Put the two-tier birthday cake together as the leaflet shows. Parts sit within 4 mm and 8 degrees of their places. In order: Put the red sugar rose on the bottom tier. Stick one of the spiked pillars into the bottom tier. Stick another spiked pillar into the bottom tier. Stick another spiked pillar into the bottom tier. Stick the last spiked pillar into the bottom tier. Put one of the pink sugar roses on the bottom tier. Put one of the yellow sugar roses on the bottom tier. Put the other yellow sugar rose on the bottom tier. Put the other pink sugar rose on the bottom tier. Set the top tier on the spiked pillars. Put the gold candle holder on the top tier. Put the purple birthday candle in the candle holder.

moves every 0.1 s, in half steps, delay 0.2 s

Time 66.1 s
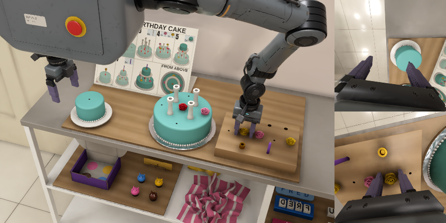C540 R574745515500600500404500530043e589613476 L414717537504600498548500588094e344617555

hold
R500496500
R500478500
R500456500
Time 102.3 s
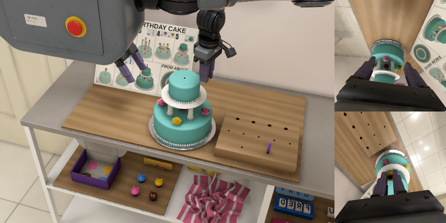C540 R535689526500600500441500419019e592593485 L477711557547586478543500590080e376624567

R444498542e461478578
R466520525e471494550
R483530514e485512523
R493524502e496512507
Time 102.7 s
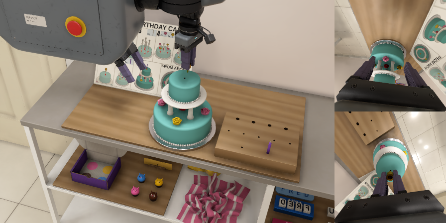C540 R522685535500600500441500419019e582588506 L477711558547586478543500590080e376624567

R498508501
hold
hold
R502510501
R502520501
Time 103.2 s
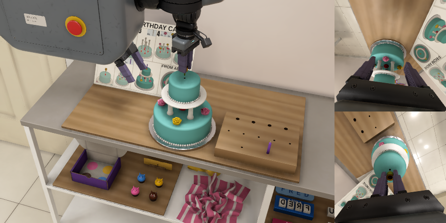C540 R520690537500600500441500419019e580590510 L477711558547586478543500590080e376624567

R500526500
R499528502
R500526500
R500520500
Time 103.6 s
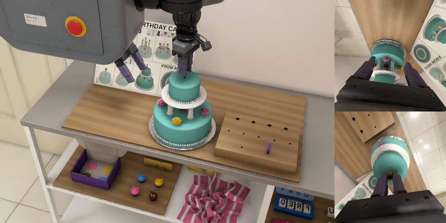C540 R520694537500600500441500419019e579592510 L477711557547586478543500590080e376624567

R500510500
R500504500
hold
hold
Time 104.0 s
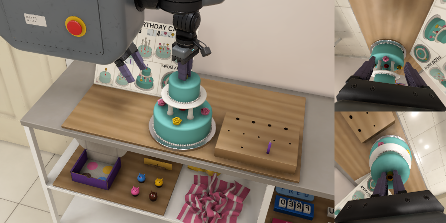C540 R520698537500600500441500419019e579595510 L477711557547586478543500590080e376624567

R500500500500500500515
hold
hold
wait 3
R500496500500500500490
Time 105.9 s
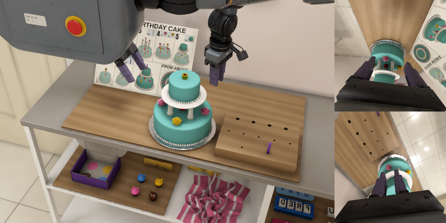C540 R548692520500600500441500419024e595588476 L477711558547586478543500590080e376624567

R579532450
R579536450
R577542452
R574548455
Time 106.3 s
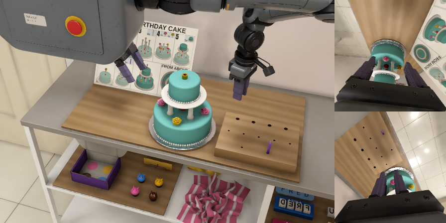C540 R566698509500600500441500419024e596588455 L477711557547586478543500590080e376624567

R571554458
R566560459
R556570464
R543576473
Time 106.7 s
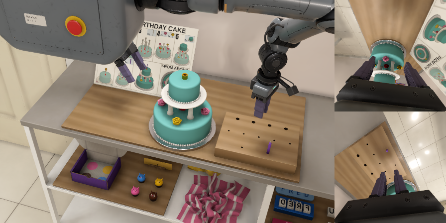C540 R581707500500600500441500419024e595588446 L477711557547586478543500590080e376624567

R523568484
R508552494
R502528499
R499508502
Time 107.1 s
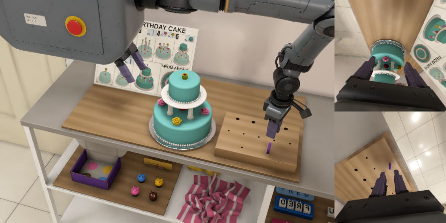C540 R593725493500600500441500419024e595593451 L477711558547586478543500590080e376624567

R500500500
hold
R500502500
R499514502
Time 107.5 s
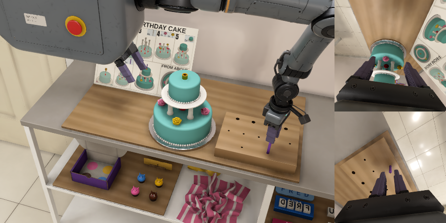C540 R593728493500600500441500419024e595594454 L477711558547586478543500590080e376624567

R497528503e498522514
R495542503e496532520
R498550499500498500500
R499540502
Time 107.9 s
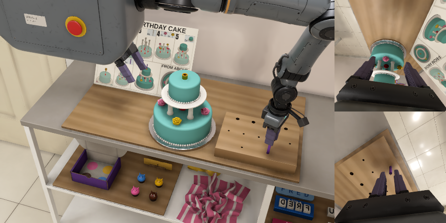C540 R592733493500600500441500419024e595597456 L477711558547586478543500590080e376624567

R499526502
R500512500
hold
hold
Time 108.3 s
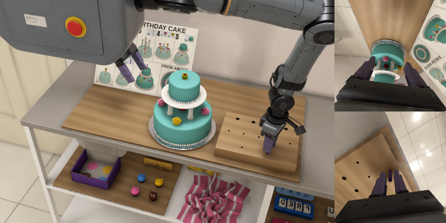C540 R592741493500600500442500419024e594603461 L477711558547586478543500590080e376624567

R500500500500500500484
R500500500
hold
hold
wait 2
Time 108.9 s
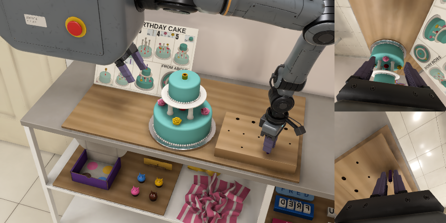C540 R592741493500600500442500419013e594603461 L477711558547586478543500590080e376624567

R500488500
R500466500500500500497
R497440503500500500506
R490418507
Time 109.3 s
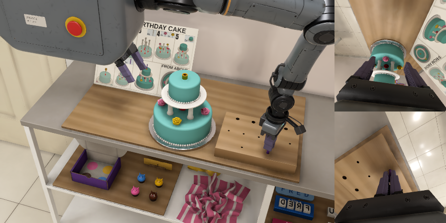C540 R592740493500600500442500419008e594602461 L477711558547586478543500590080e376624567

R475408516
R457412527
R444420536
R436428542
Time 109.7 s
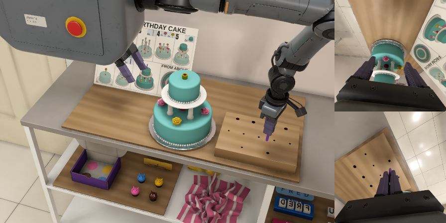C540 R588720496500600500442500419008e595593450 L477711557547585478543500590080e376624567

R431436544
R426442545
R424446547
R421448550e505500560
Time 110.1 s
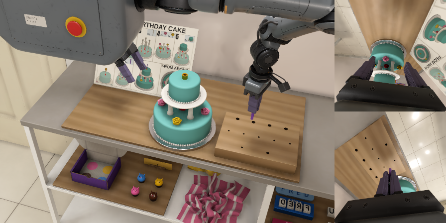C540 R575706504500600500442500419008e595590449 L477711557547586478543500590080e376624567

R421452550
R420456552
R417460549
R416460551
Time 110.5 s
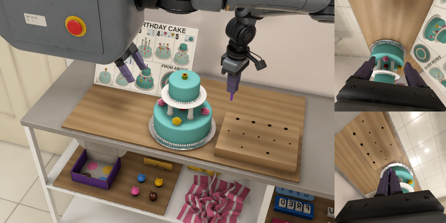C540 R556693515500600500442500419008e596591461 L477711558547586478543500590080e376624567

R416462553e480498605
R415466554e473476615
R418472553e464458617
R421478550e456458608
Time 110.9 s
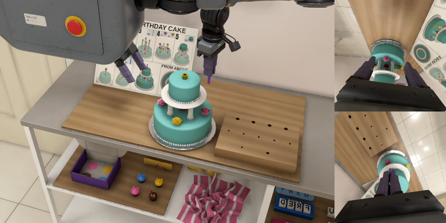C540 R537685527500600500442500418008e593592482 L477711557547586478543500590080e376624567

R436490540e456468585
R460504524e473486550
R480508511
hold
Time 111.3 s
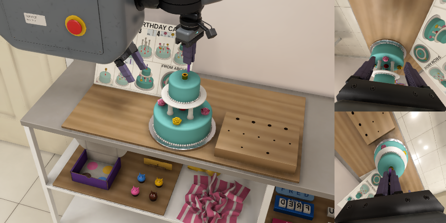C540 R522681536500600500442500418008e583583506 L477711558547586478543500590080e376624567

hold
R500502500
hold
R500504500
R500512500
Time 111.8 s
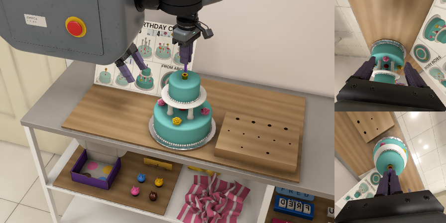C540 R520682537500600500442500419008e581584509 L477711558547586478543500590080e376624567

R500520500
R500520500
R500516500
R500514500
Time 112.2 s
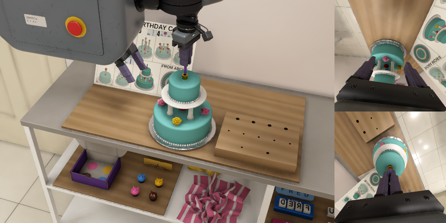C540 R520684537500600500442500419008e580585509 L477711558547586478543500590080e376624567

R500512500
hold
hold
hold
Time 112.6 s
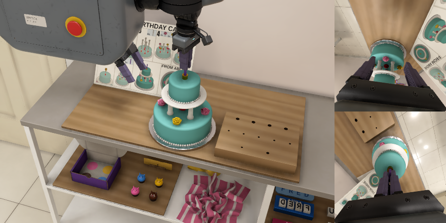C540 R520688537500600500442500419008e580587510 L477711558547586478543500590080e376624567

hold
hold
R500500500500500500516
hold
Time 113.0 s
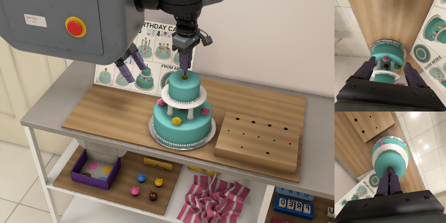C540 R520688537500600500442500419008e580587510 L477711558547586478543500590080e376624567

hold
hold
hold
hold
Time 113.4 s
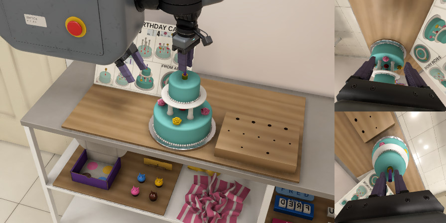C540 R520688537500600500442500419025e580587510 L477711558547586478543500590080e376624567

R508494494500500500536
R522482483
R542476469
R565478454
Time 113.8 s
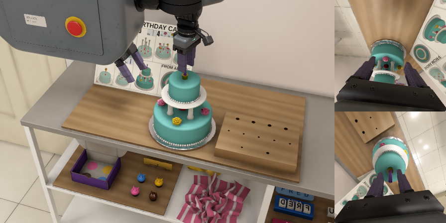C540 R521688536500600500442500419038e581587509 L477711558547586478543500590080e376624567

R577484443
R579488442e546488386
R570494447e532490397
R554496459
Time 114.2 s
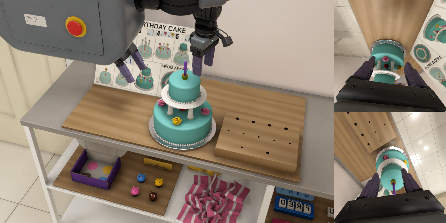C540 R536683526500600500442500419060e590584491 L477711557547586478543500590080e376624567

R533500474
R514500489
hold
R499500502
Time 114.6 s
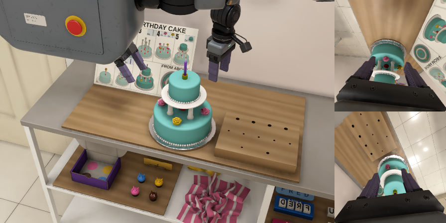C540 R546682518500600500442500419060e595583473 L477711557547586478543500590080e376624567

hold
hold
hold
hold
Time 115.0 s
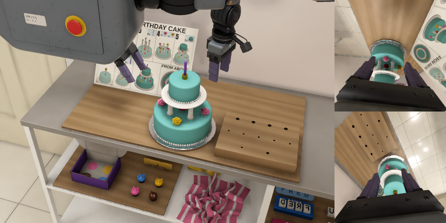C540 R546682518500600500442500419060e595583473 L477711557547586478543500590080e376624567

hold
hold
hold
hold
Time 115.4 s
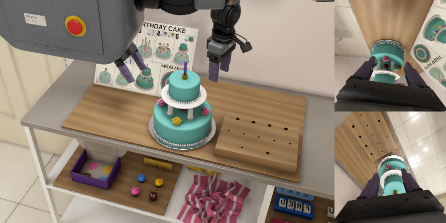C540 R546682518500600500442500419060e595583473 L477711558547586478543500590080e376624567

hold
hold
hold
hold
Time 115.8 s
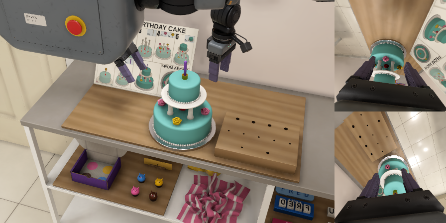C540 R546682518500600500442500419060e595583473 L477711558547586478543500590080e376624567

done
